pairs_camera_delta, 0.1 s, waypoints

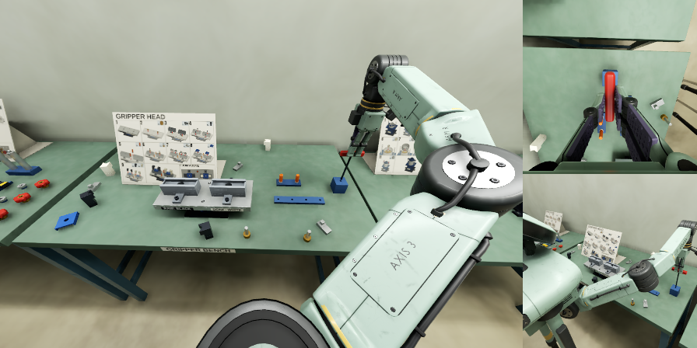R 324 -85 614, 0 76 66, 0 66 -76, 15. Base. Head 1 41. Camera 537, 0 -76 -65

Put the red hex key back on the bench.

position x=+0 y=+9 z=+6 rotation rx=+0.1 ry=-0.5 rz=-0.7 grip=-15 | base forward=+0 left=-1 turn_left=+0.0 | head pan=+0.9 tilt=+0.0
